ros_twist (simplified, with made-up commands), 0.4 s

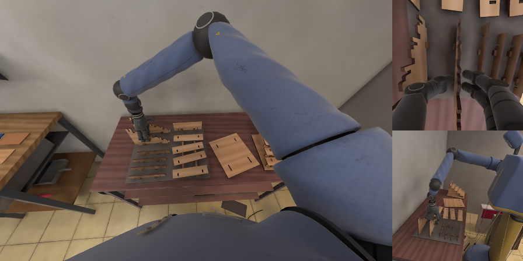R 660 292 100, -7 0 -100, -100 -2 7, 18, tips 0 -21 177, 15 20 178, -15 20 178. Camera 135 -4 799, 62 -3 -78, -5 -100 0

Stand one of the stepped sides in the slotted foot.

twist: {linear: {x: -0.002, y: 0.001, z: -0.010}, angular: {x: 0.00, y: 0.00, z: 0.00}}
gripper: {position: 0.018}
thumb: {thumb_x: 0.000, thumb_y: 0.000, thumb_z: 0.000}
index: {index_x: 0.000, index_y: 0.000, index_z: 0.000}
middle: {middle_x: 0.000, middle_y: 0.000, middle_z: 0.000}
